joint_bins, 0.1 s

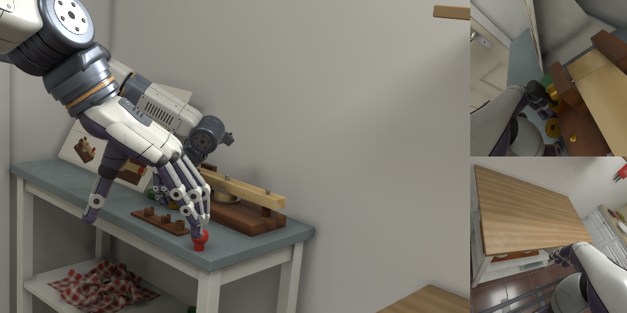R joints -31 118 30 128 -109 52 -113, 489 -282 1161, 0 0 -100, 100 0 0, 96, tips 15 -12 123, 21 106 124, 4 106 125, -13 107 122, -28 104 102. L joints 68 58 -94 64 70 -96 151, 470 567 898, 0 0 -100, 77 -63 0, 42, tips 15 -18 124, 24 -75 125, 6 -76 126, -10 -40 66, -21 -39 60. Torso joints 811. Base. Camera 562 -963 1409, 3 97 -24, 100 -1 8

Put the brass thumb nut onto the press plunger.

128 128 128 128 128 128 128 255 128 128 128 128 128 128 128 128 128 128 128 128 128 128 128 128 128 128 127 128 128 128 113 128 128 128 128 128 128 128 128 128 128 128 128 128 128 128 128 128 128 128
